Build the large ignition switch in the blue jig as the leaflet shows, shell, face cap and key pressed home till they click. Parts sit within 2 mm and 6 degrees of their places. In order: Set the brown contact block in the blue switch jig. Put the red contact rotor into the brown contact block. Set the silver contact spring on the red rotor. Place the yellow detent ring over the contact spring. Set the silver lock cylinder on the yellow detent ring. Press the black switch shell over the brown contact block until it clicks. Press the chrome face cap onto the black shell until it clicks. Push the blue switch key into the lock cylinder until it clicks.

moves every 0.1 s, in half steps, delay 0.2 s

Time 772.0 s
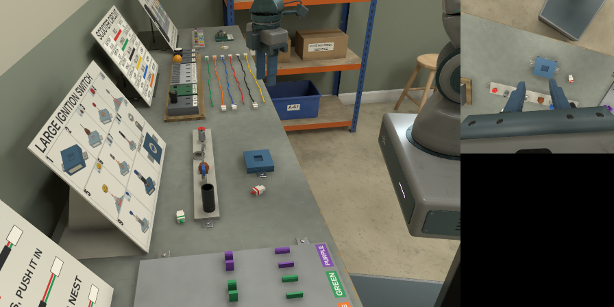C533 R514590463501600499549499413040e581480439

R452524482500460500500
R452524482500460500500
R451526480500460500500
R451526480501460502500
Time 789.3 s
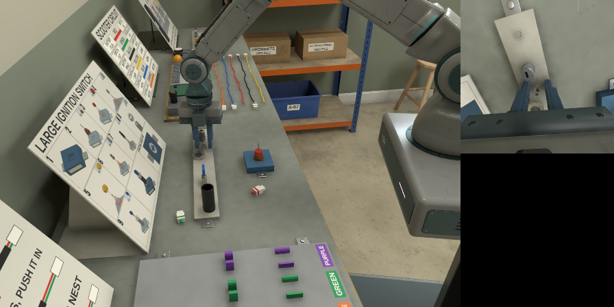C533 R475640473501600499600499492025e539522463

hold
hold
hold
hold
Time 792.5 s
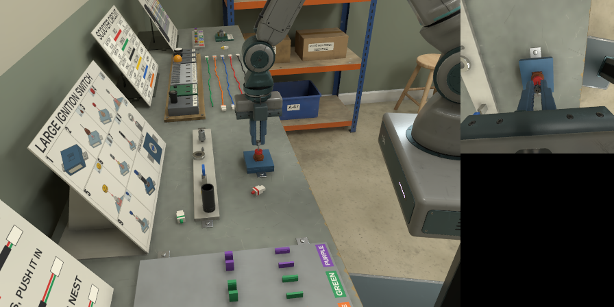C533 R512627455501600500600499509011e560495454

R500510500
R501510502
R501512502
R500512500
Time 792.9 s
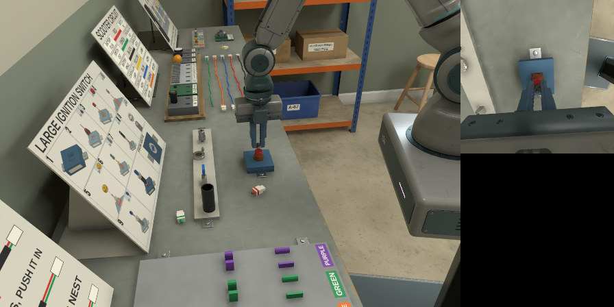C533 R512630455501600500600499509011e558497455

hold
R500502500
hold
hold
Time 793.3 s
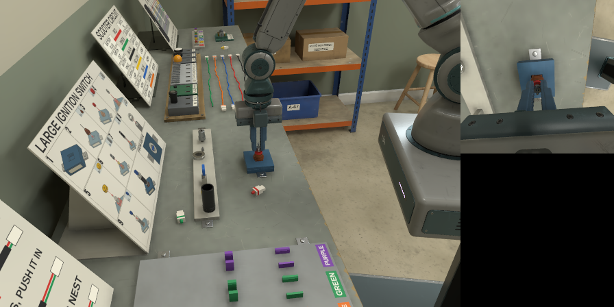C533 R512632455501600500600499509011e557498455

R500500500500500500519
hold
hold
hold
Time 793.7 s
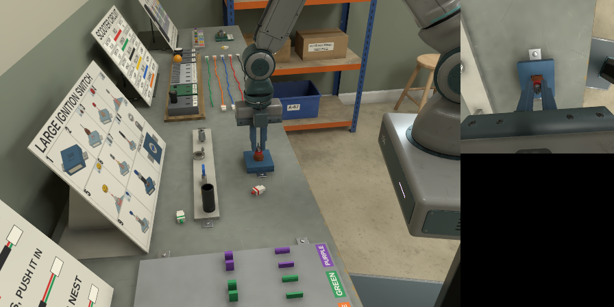C533 R512632456501600500600499509030e557497455

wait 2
R497478495500500500503
R490456487
R470444469
R451450450
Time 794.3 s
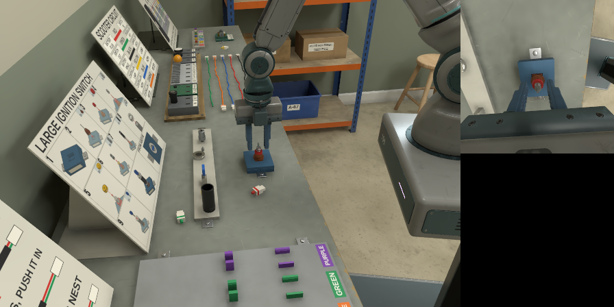C533 R512629455501600500600499509033e558497455

R437466433
R431480427
R430496425
R430508425
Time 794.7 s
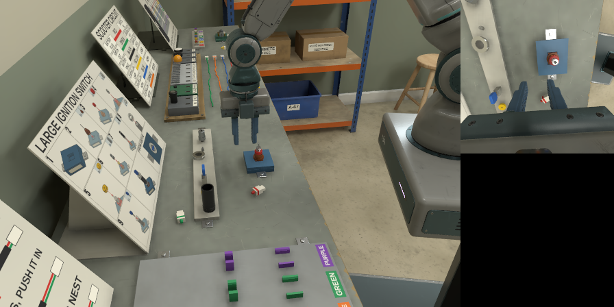C533 R500620442501600500600499509033e557495447

R431520427
R433528430
R440542438
R453552449
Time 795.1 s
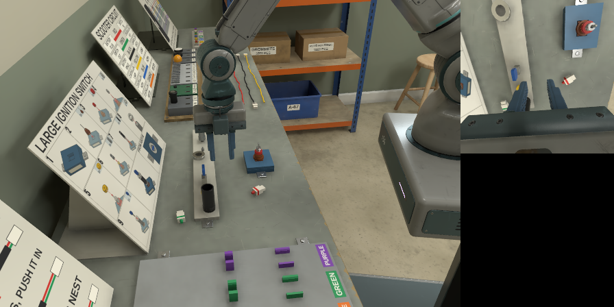C533 R486623427501600500600499509033e547502441

R471550466
R484538484
R495522496
hold
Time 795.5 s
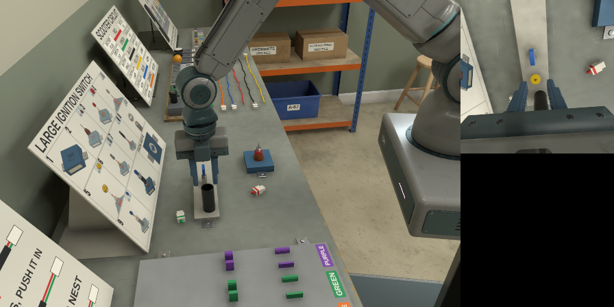C533 R479633420501600500600499509033e538511436

hold
hold
hold
R501512502
R501524502
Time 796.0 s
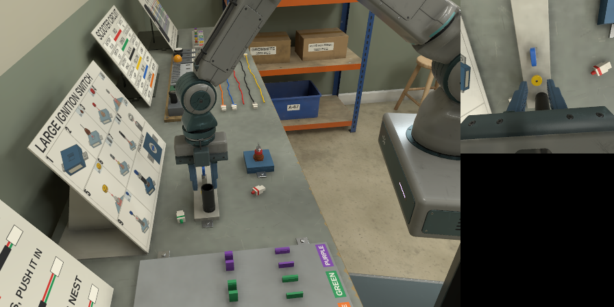C533 R479634419501600500600499509033e537511436

R501528502
R498520501
hold
R500502500
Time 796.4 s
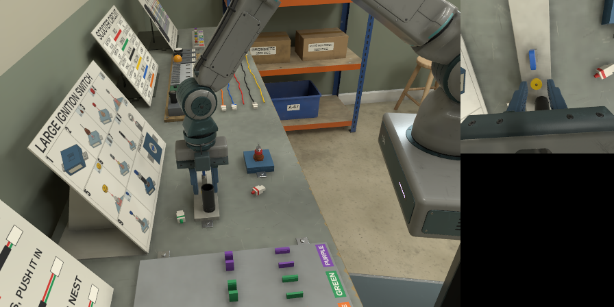C533 R479638420501600500600499509033e535514436

hold
R502500499498500501467
hold
R500500500500500500500
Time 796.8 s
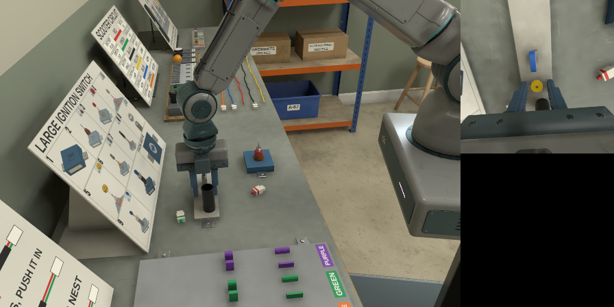C533 R479639420501600499600500509031e535514436

hold
hold
hold
R501480502
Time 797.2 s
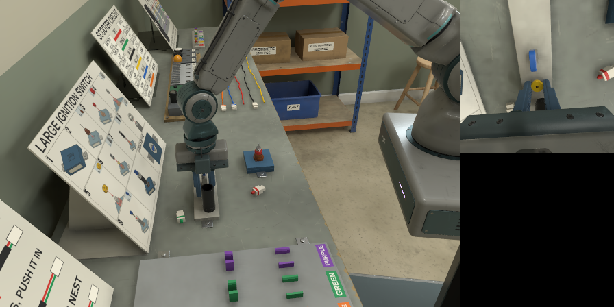C533 R479639420501600499600500509019e535514436

R506458506
R519440521
R537438539e549446515
R554448556
R567462565
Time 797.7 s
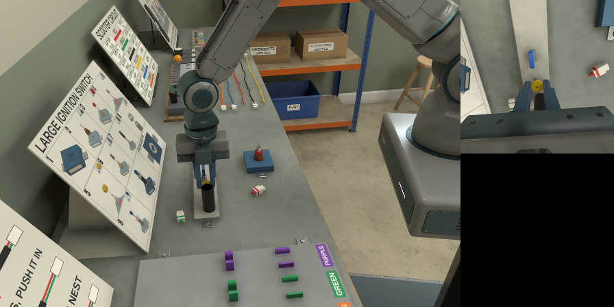C533 R482630422500600500600500509019e542506438

R571476572
R571484572
R571492572
R571496572
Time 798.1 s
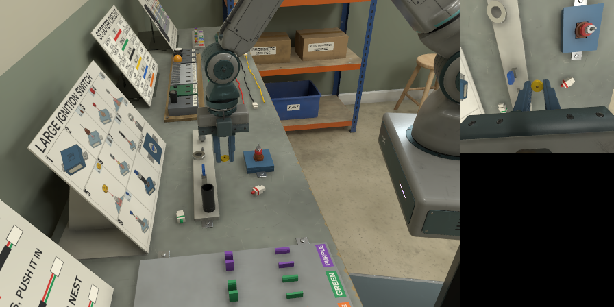C533 R493623434500600499600500509019e551499443

R568502567
R559508560
R540514539
R521518520
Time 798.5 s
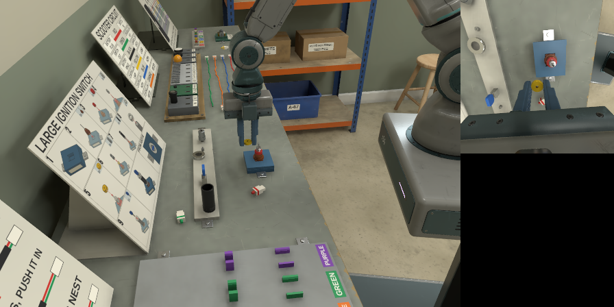C533 R508623450500600499600500509019e562493452

R506512506
R501504502
hold
hold
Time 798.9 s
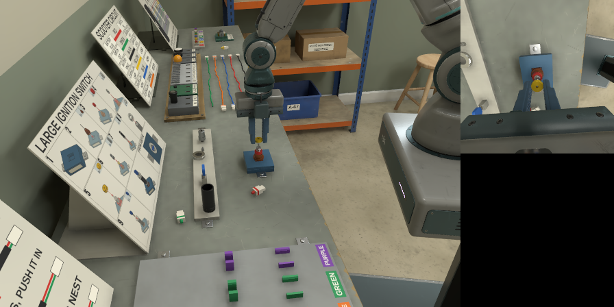C533 R512625454500600499600500509019e562494453

hold
R500502500
R500504500
R500508500
R500508500
R500508500
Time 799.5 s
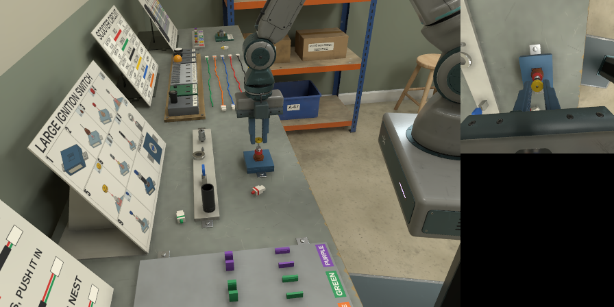C533 R512626454500600499600500509019e561494453

R500508500
R500510500
R501510502
R503510501
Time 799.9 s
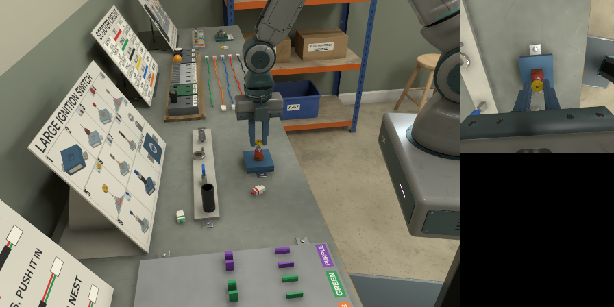C533 R512627454500600499600500509019e560495453

R502508499
R500506500
hold
R500502500
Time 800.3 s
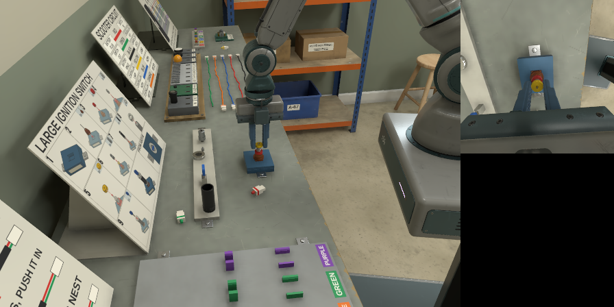C533 R513629454500600499600500509019e559496454

hold
hold
hold
R500500500499500498512
